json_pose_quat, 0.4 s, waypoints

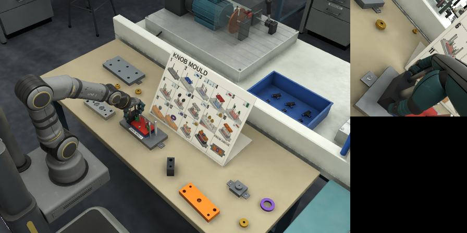R 398 13 58, 0 3 -100, 100 0 0, 53, tips 13 4 105, 18 70 105, 4 70 106. Base. Camera -245 -883 1151, 49 50 -71, 71 -70 0
{"arm": {"position": [0.398, 0.013, 0.058], "rotation": [0.011, -0.707, -0.707, -0.008], "gripper": 0.053, "thumb": [0.013, 0.004, 0.105], "index": [0.018, 0.070, 0.105], "middle": [0.004, 0.070, 0.106]}, "base": [0.000, 0.000, 0.000]}

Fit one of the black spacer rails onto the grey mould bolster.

{"arm": {"position": [0.398, 0.012, 0.074], "gripper": 0.067, "thumb": [0.013, -0.004, 0.105], "index": [0.018, 0.080, 0.105], "middle": [0.004, 0.080, 0.106]}}
